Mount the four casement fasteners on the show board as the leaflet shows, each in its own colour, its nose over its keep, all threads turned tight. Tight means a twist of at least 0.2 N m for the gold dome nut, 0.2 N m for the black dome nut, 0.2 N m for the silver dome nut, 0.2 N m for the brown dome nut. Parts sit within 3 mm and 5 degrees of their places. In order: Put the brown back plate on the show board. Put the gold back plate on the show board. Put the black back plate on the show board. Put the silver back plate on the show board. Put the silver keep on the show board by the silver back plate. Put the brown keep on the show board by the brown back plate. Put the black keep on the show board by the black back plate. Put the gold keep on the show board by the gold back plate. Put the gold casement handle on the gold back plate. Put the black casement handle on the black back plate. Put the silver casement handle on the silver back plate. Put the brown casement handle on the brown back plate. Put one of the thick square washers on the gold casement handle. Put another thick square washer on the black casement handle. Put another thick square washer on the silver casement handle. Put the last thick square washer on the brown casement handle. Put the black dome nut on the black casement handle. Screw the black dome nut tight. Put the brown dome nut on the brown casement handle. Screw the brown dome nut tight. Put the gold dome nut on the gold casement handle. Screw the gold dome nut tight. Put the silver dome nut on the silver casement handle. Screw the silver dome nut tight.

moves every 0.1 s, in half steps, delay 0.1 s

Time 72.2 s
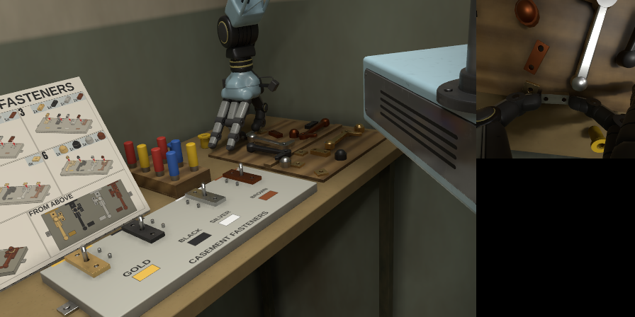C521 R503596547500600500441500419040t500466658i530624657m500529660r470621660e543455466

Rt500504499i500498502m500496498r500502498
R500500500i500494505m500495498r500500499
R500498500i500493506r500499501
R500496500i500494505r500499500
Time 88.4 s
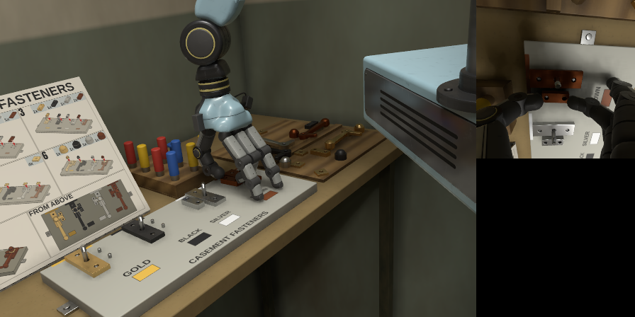C521 R491592464505600495574493433037t500468658i530595676m500529660r470594676e549426452

Rr500501500
Rt500498500
Rt500498500m500502500
Rt500497500m500503500
Rt500498500
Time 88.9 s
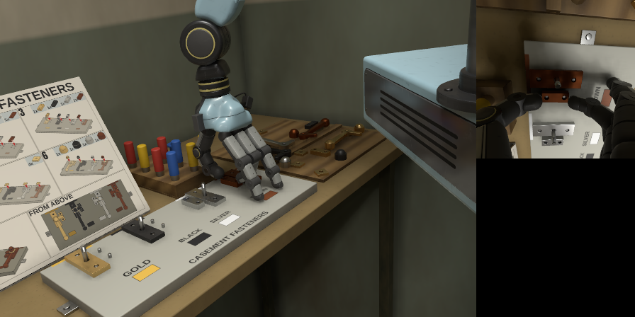C521 R491592464505600495574493433041t500466658i530595676m500531661r470596676e549426452

hold
hold
R502498502500502500500t500499500m500501500
R508488506500508502500t500498500m500502500
R515478513500518502500
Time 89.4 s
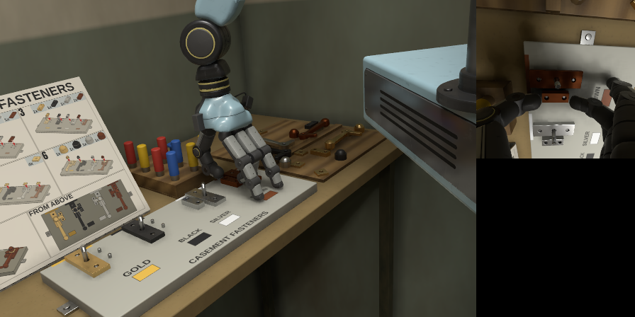C521 R492591465505600495572493431045t500465658i530595676m500533661r470596676e549425452

R532476530500534506500t500499500i500513493r500513493
R549480547500550508500i500518490r500519489
R570486564499564510500i500519489r500519488
R582488573501576512500i500516489r500515489
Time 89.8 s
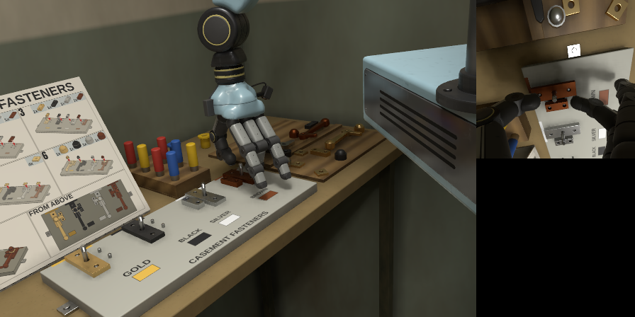C521 R501587473498600495547496412047t500464658i530612667m500534661r470612666e559420453

R585490577503582512500i500511491r500511492
R585492579505584512500i500507494r500508494
R585492577507582510500i500505496
R585492577509582509500
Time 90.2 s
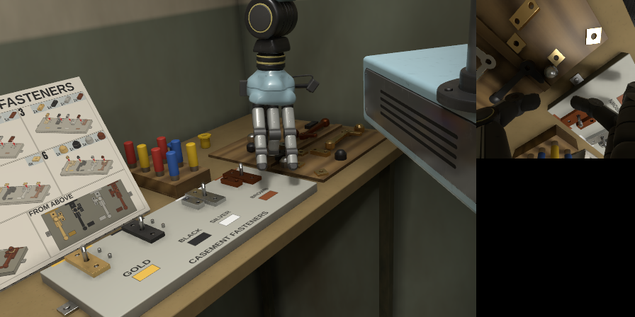C521 R518586489489599502490501401047t500464658i530622660m500534661r470624657e570416453

R585492577512582507500e493478480
R584494575512584505500
R581492577514584503500
R581492579514584501500
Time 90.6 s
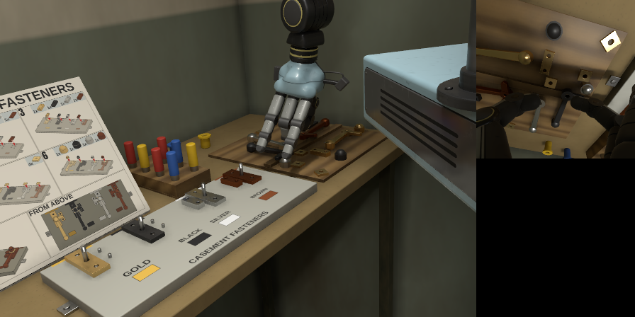C521 R535584506490598516435506424047t500464658i530625657m500534661r470624657e568413449

R581492579514582499500
R581494579514584497500
R579494577514584495500
R577492579514584493500
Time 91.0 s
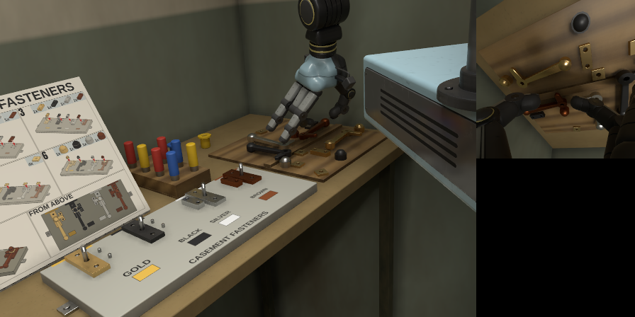C521 R552583522504596527404511475047t500464658i530625657m500534661r470624657e556415447

R577494579513584491500
R575494579511582489500e388576495
R566494570509572489500e402582502
R554494559507562490500e421580507
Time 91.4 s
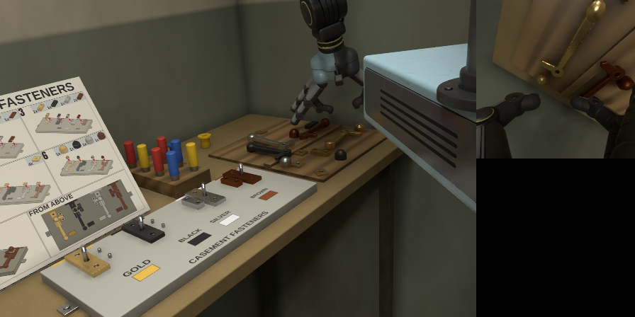C521 R568581538524594526406516532047t500464658i530625657m500534661r470624657e538428446

R543496547504548492500
R530498534502534492500
R517500517502518494500
R508500506
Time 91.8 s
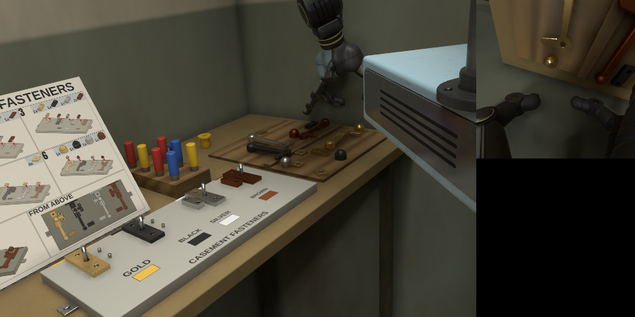C521 R575581545534592520419518556047t500464658i530625657m500534661r470624657e530439449

hold
R502500500500500500500
hold
hold
R499512488
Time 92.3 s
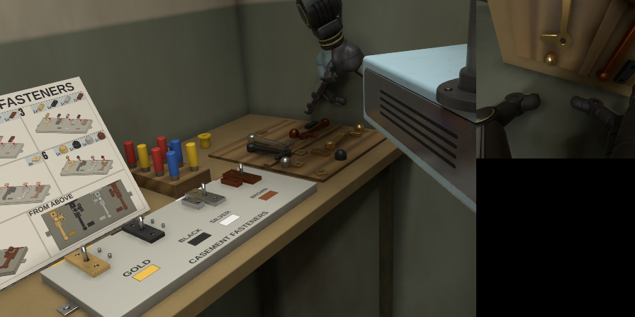C521 R576581545535592520419518556047t500464658i530625657m500534661r470624657e530439449

R497526480
R495532478
R495526488
R494520494
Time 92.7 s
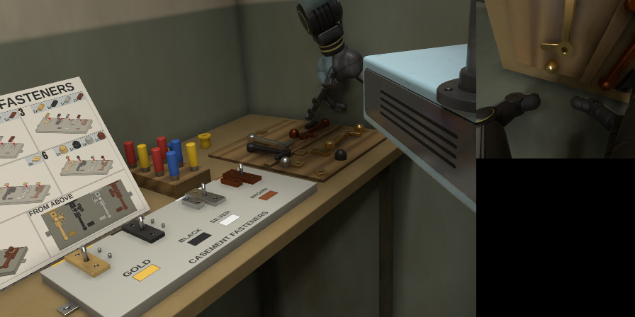C521 R575585542535592520419518556047t500464658i530625657m500534661r470624657e528441449

R496516496
R490510495
R483506491
R473504488
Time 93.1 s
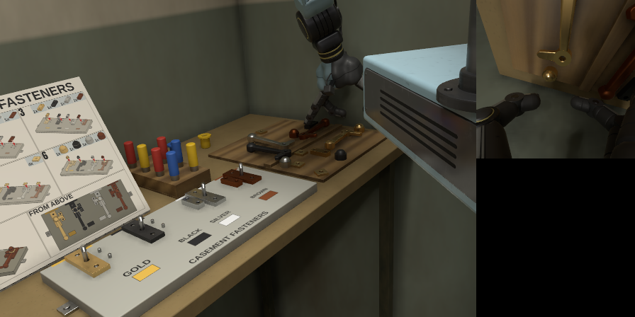C521 R574588541534592520419517556047t500464658i530626656m500534661r470624657e527442449

R469502486
R471500486
R477500489i500498501
R486494493i500498502
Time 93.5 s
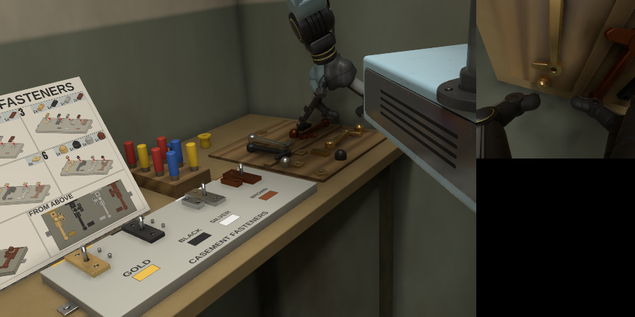C521 R568588538534592520419517556047t500464658i530626656m500534661r470624657e524441446

R496486500
R505472510
R511462517i500499500e504488496
R511468517
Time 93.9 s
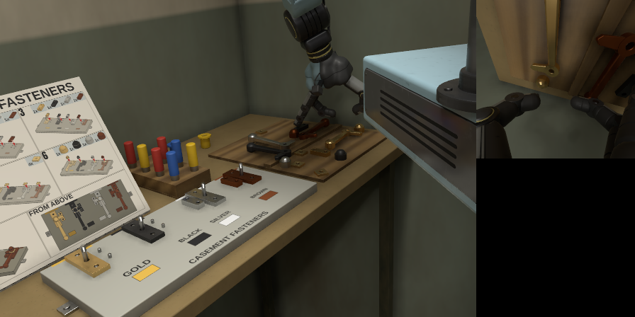C521 R567584539534592520419518556047t500464658i530624658m500534661r470624657e524439444

R507482512i500501499
R504494506
hold
R502500500
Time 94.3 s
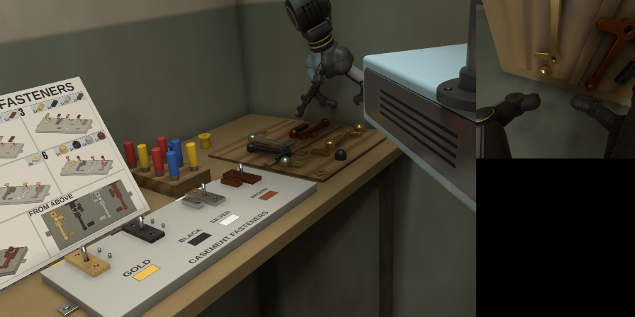C521 R568581541535592520419518556047t500464658i530625657m500534661r470624657e525439445

hold
R500500500498498500500
R490500493498486504500
R483500487496474508500
R473500484493458510500
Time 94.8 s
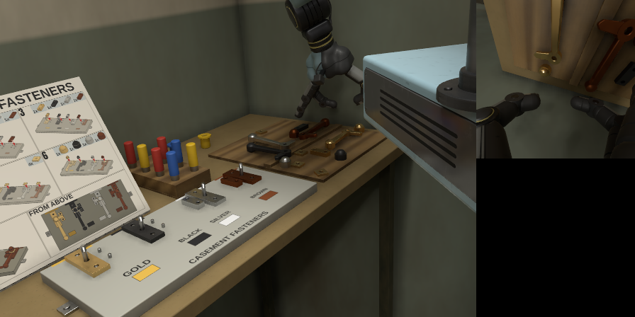C521 R567581540532592521416518551047t500464658i530625657m500534661r470624657e528435445

R461502486489446513500
R452506495487438513500
R452508505485436515500
R451510515483436513500
